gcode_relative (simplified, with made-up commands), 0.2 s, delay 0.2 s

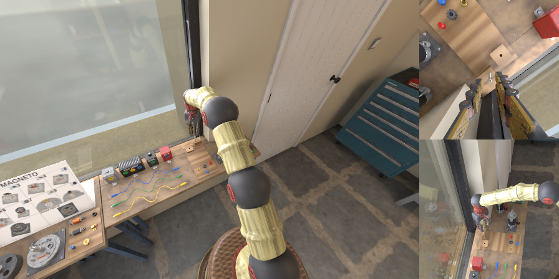R 795 89 145, 0 0 -100, 40 92 0, 25. Camera 56 174 947, 63 -16 -76, -24 -97 0

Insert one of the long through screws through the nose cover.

G91 G1 X0.4 Y-0.5 Z-8.4 A0.0 B0.0 C0.0 S19.0
